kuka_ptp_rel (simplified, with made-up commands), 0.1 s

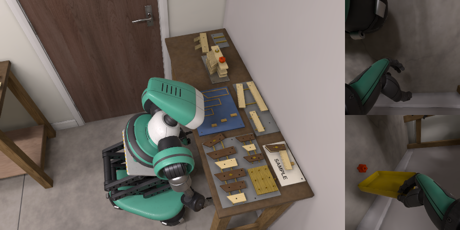R joints 42 20 -40 46 -53 27 5, 568 -156 205, 69 1 -73, -2 100 0, 0, tips 16 40 124, 23 52 124, 6 50 124, -10 43 56, -22 42 51. L joints 21 48 -59 88 -14 -41 -69, 365 316 211, 77 40 -50, 40 32 86, 67, tips 15 -6 124, 24 -88 125, 7 -88 125, -10 -40 66, -21 -39 60. Torso joints 7. Base. Camera 83 -756 2033, 9 58 -81, 98 -20 -4

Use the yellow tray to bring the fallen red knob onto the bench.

R: PTP_REL {A1 -1.20, A2 0.60, A3 -0.11, A4 1.78, A5 -0.01, A6 -0.79, A7 0.19}
L: GRIP(66.7)
